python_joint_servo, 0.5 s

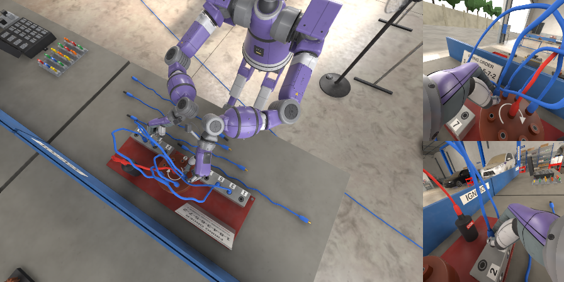R joints 82 23 -61 83 -2 -93 137, 689 -172 97, 71 7 -70, 17 -98 7, 3, tips 16 34 124, 16 59 125, 7 45 63, -10 43 55. L joints 91 14 -58 71 10 -72 113, 744 49 154, 55 -39 -73, -64 -77 -7, 3, tips 17 -34 124, 16 -59 125, 6 -45 63, -11 -44 55. Torso joints 436. Base. Camera 822 220 871, -32 -21 -92, -53 85 -1
right.servo_j([1.425, 0.396, -1.059, 1.449, -0.029, -1.623, 2.394])
right.gripper.move(0.003)
right.move_thumb(0.016, 0.034, 0.124)
right.move_index(0.016, 0.059, 0.125)
right.move_middle(0.007, 0.045, 0.063)
right.move_ring(-0.010, 0.043, 0.055)
left.servo_j([1.581, 0.240, -1.019, 1.246, 0.181, -1.253, 1.964])
left.gripper.move(0.003)
left.move_thumb(0.017, -0.034, 0.124)
left.move_index(0.016, -0.059, 0.125)
left.move_middle(0.006, -0.045, 0.063)
left.move_ring(-0.011, -0.044, 0.055)
torso.move(0.436)
base.move(0.000, 0.000, 0.000)

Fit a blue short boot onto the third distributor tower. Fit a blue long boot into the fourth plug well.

right.servo_j([1.427, 0.397, -1.058, 1.443, -0.028, -1.618, 2.390])
right.gripper.move(0.000)
right.move_thumb(0.018, 0.057, 0.115)
right.move_index(0.020, 0.036, 0.115)
right.move_middle(0.007, 0.044, 0.063)
right.move_ring(-0.010, 0.042, 0.056)
left.servo_j([1.581, 0.237, -1.021, 1.238, 0.183, -1.250, 1.962])
left.gripper.move(0.000)
left.move_thumb(0.019, -0.059, 0.114)
left.move_index(0.021, -0.035, 0.114)
left.move_middle(0.006, -0.044, 0.063)
